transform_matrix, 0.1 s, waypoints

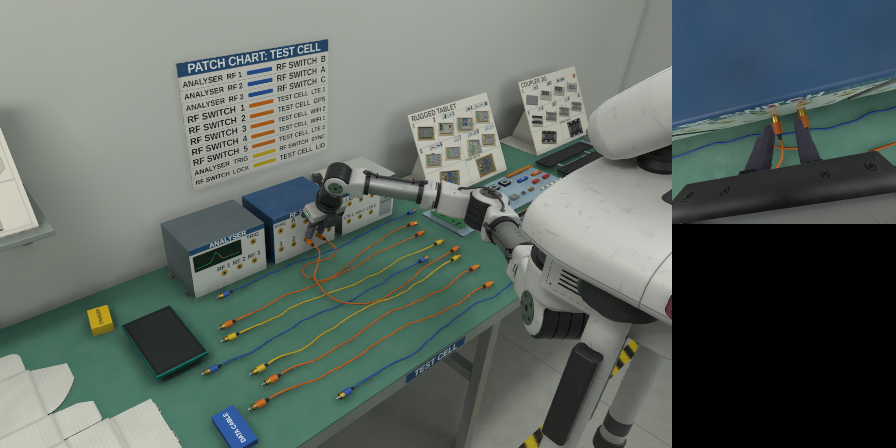R 929 19 878, 42 0 -91, 0 -100 0, 28. Base. Camera -65 755 1666, 66 -54 -52, -62 -78 2
matrix: 0.905 0.000 0.425 0.929 -0.001 -1.000 0.001 0.019 0.425 -0.002 -0.905 0.878; gripper: 0.028
base: 0.000 0.000 0.000

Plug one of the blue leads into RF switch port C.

matrix: 0.903 0.023 0.429 0.926 0.020 -1.000 0.011 -0.003 0.429 -0.001 -0.903 0.889
base: 0.000 -0.001 0.000
